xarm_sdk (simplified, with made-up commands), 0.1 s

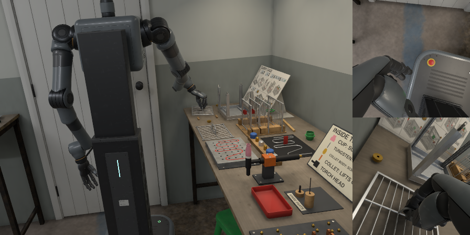R 565 -442 854, 0 0 -100, -27 -96 0, 0, tips 15 45 122, 24 51 124, 6 52 123, -13 42 57. L 70 200 611, -40 -65 -65, -47 -47 75, 96, tips 17 13 122, 29 -106 123, 6 -107 125, -18 -107 121. Base. Camera -1341 -319 1440, 95 3 -32, 1 -100 -7
right.set_servo_cartesian([564.6, -442.4, 853.8, 179.9, 0.0, -15.7])
right.set_gripper_position(0)
right.move_thumb(15.5, 45.5, 121.5)
right.move_index(23.8, 51.2, 124.4)
right.move_middle(5.6, 51.7, 123.4)
right.move_ring(-13.4, 41.6, 57.1)
left.set_servo_cartesian([70.0, 199.8, 611.1, 131.0, -6.5, -37.3])
left.set_gripper_position(850)
left.move_thumb(16.9, 12.7, 121.9)
left.move_index(29.1, -106.1, 123.5)
left.move_middle(5.6, -107.0, 124.6)
left.move_ring(-18.0, -107.0, 121.0)
base.move(0.0, 0.0, 0.0)

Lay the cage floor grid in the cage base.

right.set_servo_cartesian([564.5, -442.3, 854.7, 179.9, 0.0, -15.7])
right.move_thumb(19.0, 60.5, 114.6)
right.move_index(22.7, 41.8, 120.5)
right.move_middle(5.6, 44.7, 119.9)
right.move_ring(-13.4, 42.6, 56.1)
left.set_servo_cartesian([69.9, 199.9, 611.2, 131.0, -6.5, -37.3])
left.move_middle(5.6, -106.9, 124.6)
base.move(-0.1, 0.0, 0.0)
